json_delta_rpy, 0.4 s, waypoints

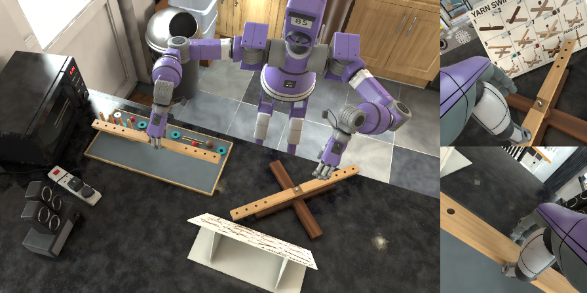R 501 -492 151, -1 -2 -100, 99 -15 0, 30, tips 15 25 124, 23 69 125, 6 69 126, -10 42 56. L 537 122 205, -4 -21 -98, -99 13 2, 64, tips 15 -6 124, 21 -83 125, 4 -87 125, -12 -88 122. Base. Camera 1288 -120 1345, -56 -9 -82, -18 98 1

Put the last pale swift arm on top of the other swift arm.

{"right": {"position": {"x": 6.6, "y": 51.2, "z": 79.7}, "rotation": {"roll": 12.4, "pitch": 1.2, "yaw": -0.8}, "grip": 0.15, "thumb": {"thumb_x": 4.3, "thumb_y": 38.2, "thumb_z": -16.7}, "index": {"index_x": -2.2, "index_y": -22.0, "index_z": -7.1}, "middle": {"middle_x": -1.0, "middle_y": -21.0, "middle_z": -10.0}, "ring": {"ring_x": 0.0, "ring_y": 1.0, "ring_z": -1.0}}, "left": {"position": {"x": -1.6, "y": -37.3, "z": 15.4}, "rotation": {"roll": -15.7, "pitch": 4.1, "yaw": 3.3}, "grip": 0.55, "thumb": {"thumb_x": 0.0, "thumb_y": -9.4, "thumb_z": 0.0}, "index": {"index_x": 0.0, "index_y": 4.9, "index_z": 0.0}, "middle": {"middle_x": 0.0, "middle_y": 5.4, "middle_z": 0.0}, "ring": {"ring_x": 0.0, "ring_y": 6.3, "ring_z": 0.0}}, "base": {"forward": 0.0, "left": -0.2, "turn_left": 0.0}}
